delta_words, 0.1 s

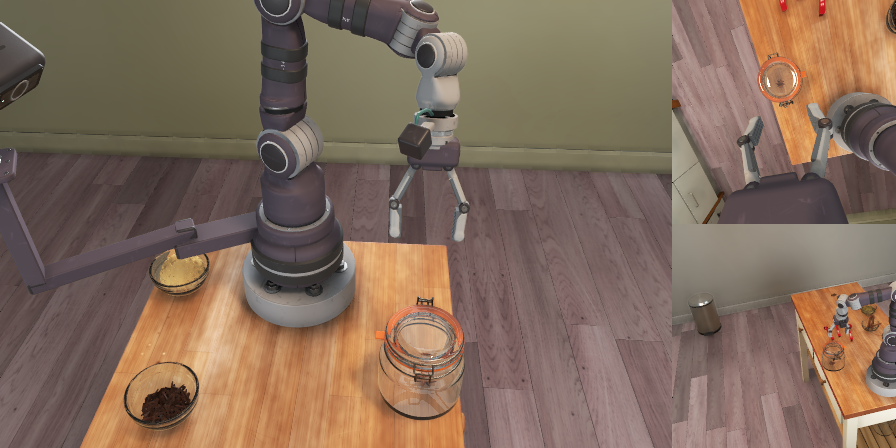R 96 424 523, -3 96 -29, -99 0 12, 57. Camera 647, -1 62 78, 100 2 0

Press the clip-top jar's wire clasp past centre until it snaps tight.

R up 3 away 1 tipaway 0 open 35
